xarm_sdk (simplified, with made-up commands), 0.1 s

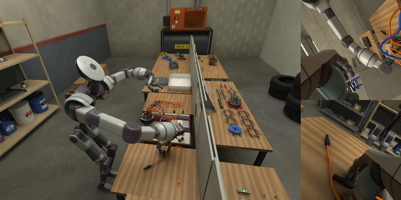R 725 -145 21, -2 -10 -99, -99 -12 3, 35, tips 22 31 153, 34 86 155, 9 86 154. L 645 211 452, 86 -49 -15, 49 87 0, 44, tips 21 -26 153, 34 -91 154, 9 -91 154. Base. Camera 810 -1121 1148, -16 84 -52, 99 16 -4
right.set_servo_cartesian([724.7, -145.0, 20.8, 178.2, -5.8, -83.1])
right.set_gripper_position(247)
right.move_thumb(21.8, 30.8, 153.2)
right.move_index(34.0, 85.8, 154.7)
right.move_middle(9.2, 86.0, 154.4)
left.set_servo_cartesian([645.0, 211.4, 452.0, 179.6, 81.5, 150.0])
left.set_gripper_position(317)
left.move_thumb(21.1, -25.9, 152.9)
left.move_index(33.6, -90.5, 154.4)
left.move_middle(9.0, -90.8, 154.2)
base.move(0.0, 0.0, 0.0)

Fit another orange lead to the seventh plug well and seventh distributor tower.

right.set_servo_cartesian([723.6, -145.2, 17.9, 177.8, -5.9, -83.0])
right.set_gripper_position(237)
right.move_thumb(20.8, 31.8, 153.2)
right.move_index(34.0, 83.8, 154.7)
right.move_middle(9.2, 83.9, 154.4)
left.set_servo_cartesian([645.9, 211.3, 451.9, 179.5, 81.5, 149.9])
left.set_gripper_position(315)
left.move_thumb(21.3, -26.5, 152.9)
base.move(-0.1, 0.1, 0.0)
